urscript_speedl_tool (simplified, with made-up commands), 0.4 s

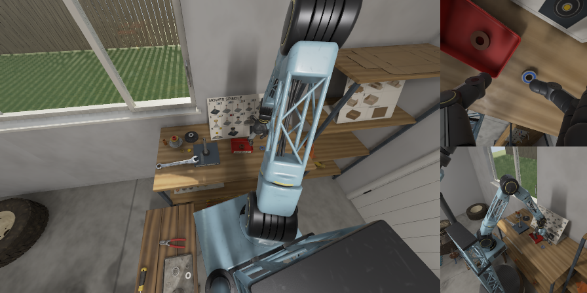R 249 763 628, 0 100 0, 86 0 51, 63, tips 0 -51 175, 30 124 157, 0 36 163, -30 125 157. Camera 854, 0 80 60, 100 0 0

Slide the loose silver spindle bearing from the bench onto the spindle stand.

speedl(in_tool([-0.037, 0.049, 0.028, 0.00, -0.01, -0.35]), a=5)
rq_move(186)
set_thumb([0.000, 0.033, -0.023])
set_index([0.000, -0.003, 0.002])
set_middle([0.000, -0.020, -0.010])
set_ring([0.000, -0.006, 0.005])
